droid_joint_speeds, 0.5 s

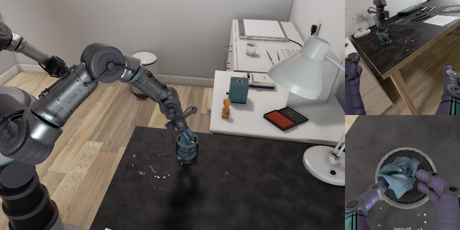R joints 127 4 -18 88 31 -21 66, 437 -295 841, 36 -10 -93, -26 -97 0, 29, tips 0 -20 96, 8 20 97, -8 21 97. L joints 121 47 21 96 34 -66 -65, 331 130 913, -4 -98 -17, -93 9 -35, 83, tips 0 50 96, 8 -49 97, -8 -49 97. Torso joints 243. Camera -118 -731 1425, 61 54 -58, 67 -75 0

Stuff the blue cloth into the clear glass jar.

[0.11, -0.04, -0.05, 0.04, -0.01, -0.09, 0.02, 0.60, 0.000, 0.002, 0.000, 0.000, 0.000, 0.000, 0.000, -0.004, 0.000, 0.00, 0.00, 0.00, 0.00, 0.00, 0.00, 0.00, 0.00, 0.000, 0.000, 0.000, 0.000, 0.000, 0.000, 0.000, 0.000, 0.000, 0.000]
